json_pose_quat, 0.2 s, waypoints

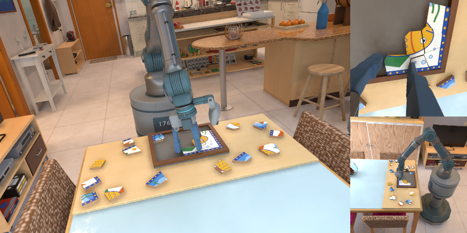R 550 50 790, 6 16 -98, 33 93 17, 60. Base. Camera 1309 -118 1295, -89 12 -43, 19 98 -11
{"arm": {"position": [0.550, 0.050, 0.790], "rotation": [0.015, 0.170, 0.982, 0.086], "gripper": 0.060}, "base": [0.000, 0.000, 0.000]}

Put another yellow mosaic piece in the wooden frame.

{"arm": {"position": [0.549, 0.049, 0.798]}}
